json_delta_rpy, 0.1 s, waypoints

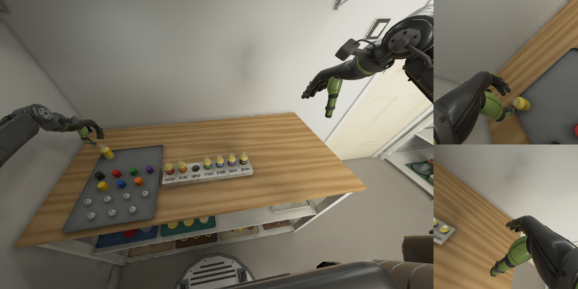R 469 -392 1120, 0 0 -100, 100 0 0, 96, tips 15 -12 123, 21 106 124, 4 106 125, -13 107 122, -28 104 102. L 657 455 905, -1 1 -100, -98 18 1, 29, tips 15 -24 124, 24 -69 126, 6 -69 125, -10 -40 66, -21 -39 60. Base. Camera 103 -12 1358, 69 -11 -71, -15 -99 0

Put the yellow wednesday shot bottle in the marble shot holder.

{"right": {"position": {"x": 0.2, "y": -0.6, "z": -0.4}}, "left": {"position": {"x": 0.2, "y": 0.2, "z": -4.2}, "rotation": {"roll": 0.2, "pitch": 0.0, "yaw": -0.3}, "thumb": {"thumb_x": 0.1, "thumb_y": -0.9, "thumb_z": -0.1}, "index": {"index_x": 0.0, "index_y": 0.1, "index_z": -0.9}, "middle": {"middle_x": 0.0, "middle_y": 0.0, "middle_z": -0.4}, "ring": {"ring_x": 0.0, "ring_y": -0.2, "ring_z": -0.3}, "little": {"little_x": -0.7, "little_y": -1.0, "little_z": -0.5}}, "base": {"forward": -0.1, "left": -0.2, "turn_left": 0.0}}
